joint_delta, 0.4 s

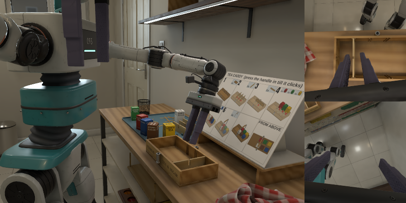R joints 165 74 -125 117 124 -115 45, 289 -360 417, 0 0 -100, 0 -100 0, 128. L joints 81 8 -90 54 106 -87 -99, 498 3 125, -31 -24 -92, -60 80 0, 26. Torso joints 400. Base. Camera 454 -798 432, -11 97 -21, 99 11 1

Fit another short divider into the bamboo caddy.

R500500500501499501501500 L563697499774499538745500 B500500500
